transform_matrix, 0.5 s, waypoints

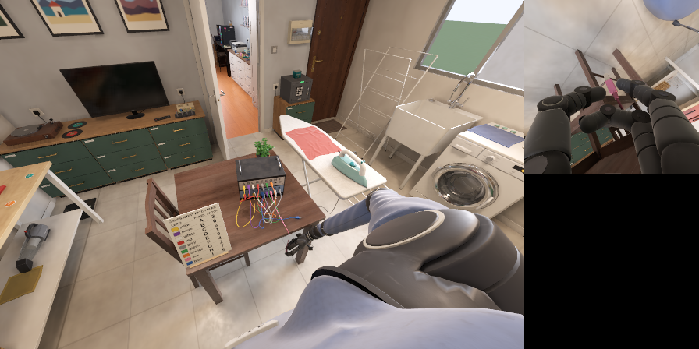R 498 -484 522, 27 68 -68, -52 70 49, 0, tips 0 -21 168, 15 17 178, -15 -25 119. Base. Camera 124 -55 1739, 61 -39 -69, -54 -84 0
matrix: -0.812 -0.517 0.270 0.498 -0.219 0.699 0.681 -0.484 -0.541 0.494 -0.681 0.522; gripper: 0.000; thumb: 0.000 -0.021 0.168; index: 0.015 0.017 0.178; middle: -0.015 -0.025 0.119
base: 0.000 0.000 0.000

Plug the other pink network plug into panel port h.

matrix: -0.812 -0.517 0.270 0.500 -0.219 0.699 0.681 -0.481 -0.541 0.494 -0.681 0.523; thumb: 0.000 -0.020 0.168
